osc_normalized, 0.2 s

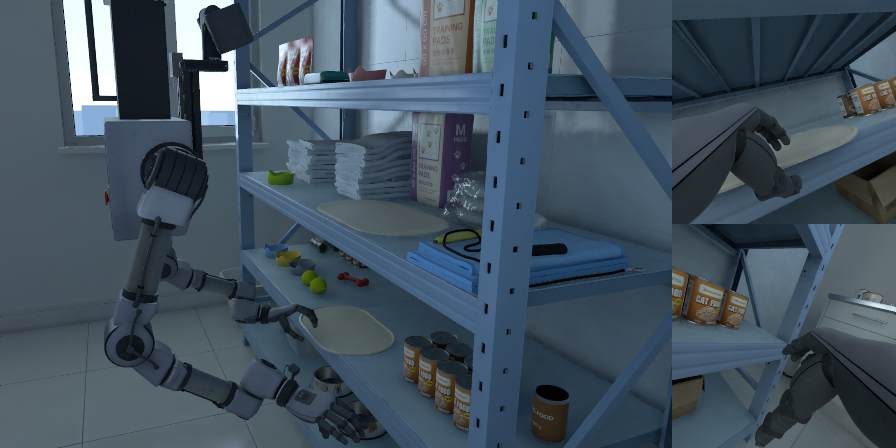R 358 -336 540, 51 -24 -83, 42 -76 49, 96, tips 15 -12 123, 26 105 124, 5 106 125, -16 106 122, -40 102 103. L 471 217 539, 57 -52 -64, -72 6 -69, 45, tips 15 -16 124, 23 -76 125, 5 -77 125, -13 -77 122, -34 -77 109. Base. Camera -87 -1346 1266, 38 90 -22, 92 -39 1

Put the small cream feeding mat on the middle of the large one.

[0.000, 0.000, 0.000, 0.000, 0.000, 0.000, -1.00, 0.000, 0.000, 0.000, 0.000, 0.000, 0.000, 0.000, 0.000, 0.000, 0.000, 0.000, 0.000, 0.000, 0.000, 0.000, -0.008, 0.066, -0.031, 0.134, -0.164, -0.048, 0.32, 0.006, -0.095, -0.013, -0.007, 0.028, -0.006, 0.000, -0.002, 0.000, 0.000, 0.000, 0.000, 0.000, 0.000, 0.000, 0.000, 0.000, 0.000]
